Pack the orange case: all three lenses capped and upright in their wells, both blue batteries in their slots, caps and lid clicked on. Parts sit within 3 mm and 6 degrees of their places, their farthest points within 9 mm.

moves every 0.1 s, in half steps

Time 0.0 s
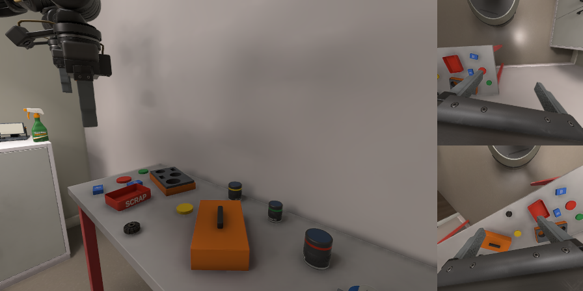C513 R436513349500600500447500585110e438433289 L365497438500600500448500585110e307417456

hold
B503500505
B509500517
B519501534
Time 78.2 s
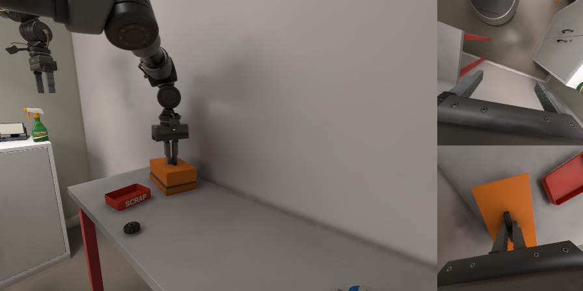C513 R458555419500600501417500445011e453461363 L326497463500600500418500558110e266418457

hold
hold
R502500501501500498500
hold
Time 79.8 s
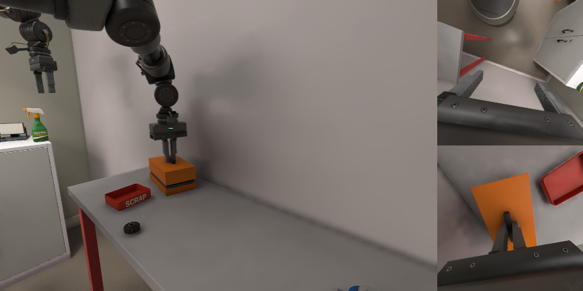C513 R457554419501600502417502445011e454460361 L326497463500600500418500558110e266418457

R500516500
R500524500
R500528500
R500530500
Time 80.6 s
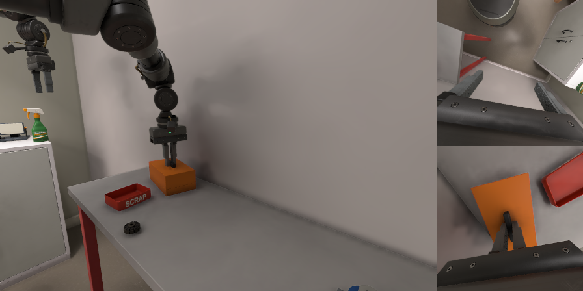C513 R457557419502600502417503445011e453463362 L325497462500600500418500558110e266418457

R500554500
R508508506
L509504509
hold
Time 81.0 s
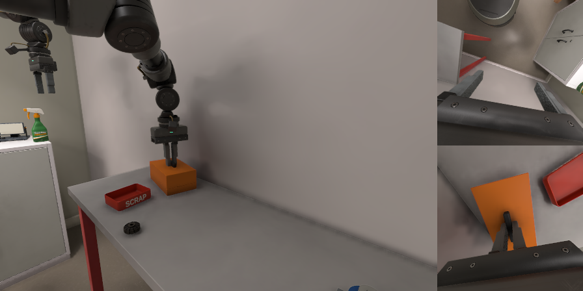C513 R457557419501600502417501444011e453463362 L326497463500600500418500558110e266418457

hold
hold
R503502503
R504496502502500496500 L504502502
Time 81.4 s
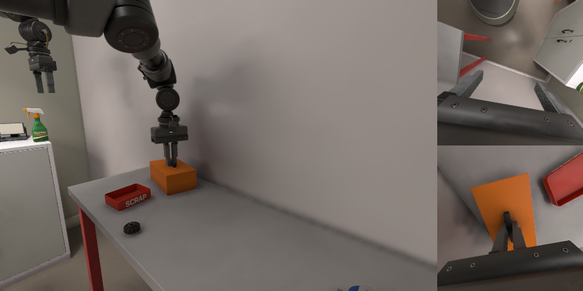C513 R457557419501600502417501444011e453463362 L326497463500600500418500557110e266418457

R504494502
hold
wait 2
R502496501
R502498501502500496510
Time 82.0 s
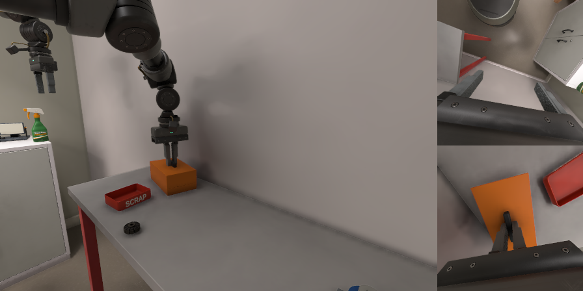C513 R458557419501600502417502445011e453463362 L326497463500600500418500557110e266418457

R502498501502500496509
hold
R499502502
R499500502
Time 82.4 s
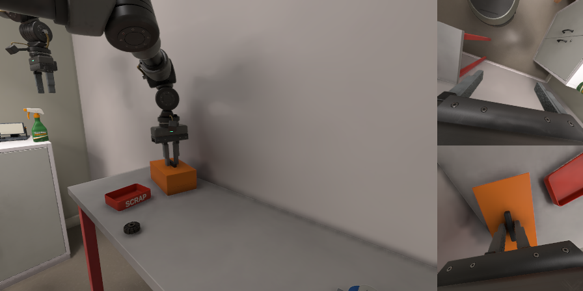C513 R458556420502600502417503445020e453462362 L326497463500600500418500558110e266418457

R500494500
R498484499
R497462497 L498500499
R490438493500500500520
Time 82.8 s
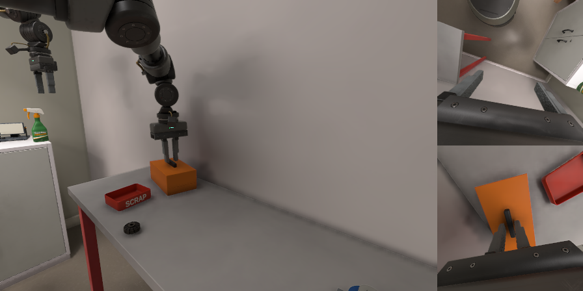C513 R458551419503600502417503445020e454460361 L326497463500600500418500558110e266418457

R466418478
R436416457e521430459
R411434440e520430456
R402458431e514448465
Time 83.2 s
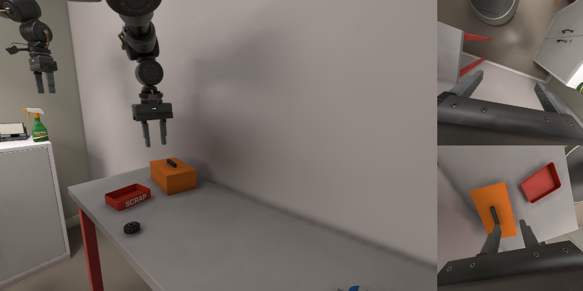C513 R445537411503600503417504445040e457448355 L326497463500600500418500558110e266418457

R418480443e507472479
R445490462e503482488
R472496480e499486497
Re498492499
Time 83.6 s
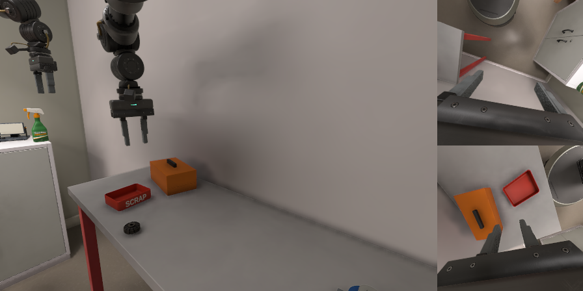C513 R435535404503600503417504445040e458444352 L326497463500600500418500557110e266418457

R498500499
hold
hold
hold
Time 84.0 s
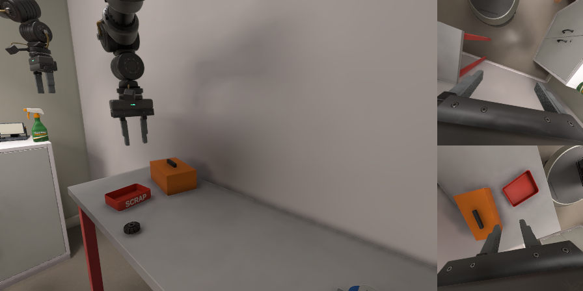C513 R435535404503600502417503445040e458443352 L326497463500600500418500558110e266418457

hold
hold
hold
hold
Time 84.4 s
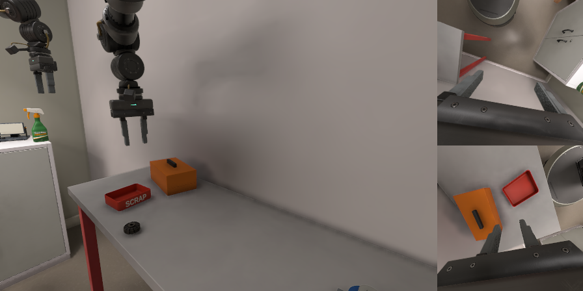C513 R435535404502600502417503445040e458443352 L326497463500600500418500558110e266418457

done
